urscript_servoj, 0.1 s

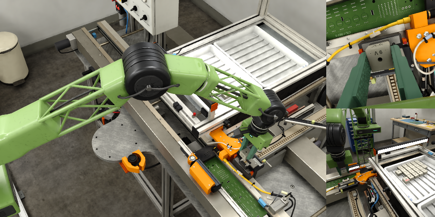R joints 17 59 66 -5 67 -21, 987 -298 214, -21 -2 -98, -11 99 0, 31. Torso joints 788. Base. Camera 345 -884 1380, 30 59 -74, 89 -45 0
servoj([0.2913, 1.0292, 1.1472, -0.0880, 1.1618, -0.3605])
rq_move(179)
set_torso([0.788])
set_base([0.000, 0.000, 0.0000])

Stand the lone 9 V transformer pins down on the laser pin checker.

servoj([0.2924, 1.0517, 1.1260, -0.0908, 1.1542, -0.3622])
rq_move(202)
set_base([0.000, 0.000, 0.0001])
